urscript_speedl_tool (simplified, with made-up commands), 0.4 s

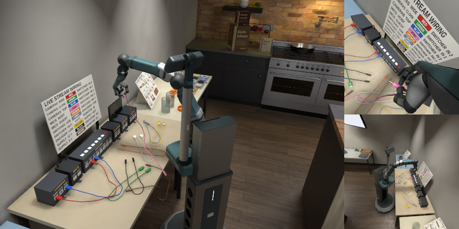R -282 756 1628, 46 89 -9, -86 46 20, 1, tips 18 34 107, 21 55 109, 6 45 63. Base. Camera 2043, 2 48 88, 100 -3 0

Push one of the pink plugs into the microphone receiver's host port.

speedl(in_tool([-0.003, -0.100, -0.193, -0.60, 0.67, 0.77]), a=5)
rq_move(255)
set_thumb([0.002, 0.012, -0.006])
set_index([0.003, -0.009, -0.008])
set_middle([0.000, 0.000, 0.000])
set_base([0.000, 0.000, 0.000])
